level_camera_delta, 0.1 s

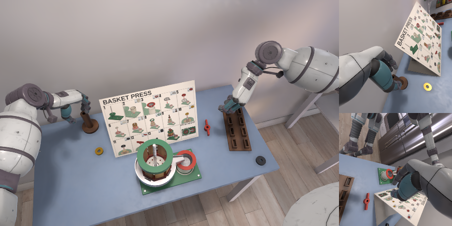R 255 753 550, -37 92 13, -42 -4 -91, 17, tips 21 39 154, 30 77 154, 6 77 155. L -359 804 527, 2 100 0, -53 1 -85, 46, tips 21 -25 153, 30 -91 155, 6 -91 155. Base. Camera 1018, 2 83 56, 100 -3 0

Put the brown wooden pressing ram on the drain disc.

R500500500500500500500t500500500i500500500m500500500 L485535542500495502501t500500500i500500500m500500500 B500500500
